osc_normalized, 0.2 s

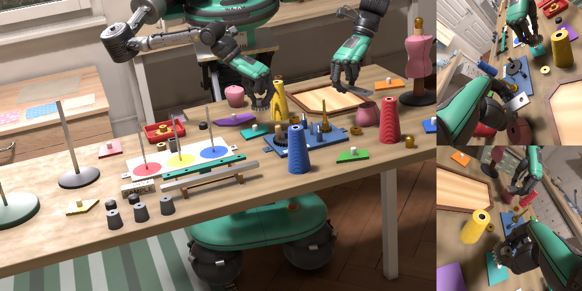R 508 9 94, -1 0 -100, 46 89 -1, 14, tips 15 32 124, 24 61 125, 6 61 125, -10 43 57, -22 42 51. L 558 238 108, 0 0 -100, -50 86 0, 20, tips 15 -28 124, 23 -63 125, 7 -64 125, -10 -43 56, -22 -41 51. Camera 2001 -187 671, -91 4 -42, 11 98 -14

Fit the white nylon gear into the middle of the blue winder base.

[0.198, 0.197, -0.001, 0.011, -0.006, -0.109, 0.99, 0.000, 0.000, 0.000, 0.000, 0.000, 0.000, 0.000, 0.000, 0.000, 0.000, 0.000, 0.000, 0.000, 0.000, 0.000, 0.000, 0.000, 0.000, 0.000, 0.000, 0.000, 0.88, 0.000, 0.000, 0.000, 0.000, 0.000, 0.000, 0.000, 0.000, 0.000, 0.000, 0.000, 0.000, 0.000, 0.000, 0.000]
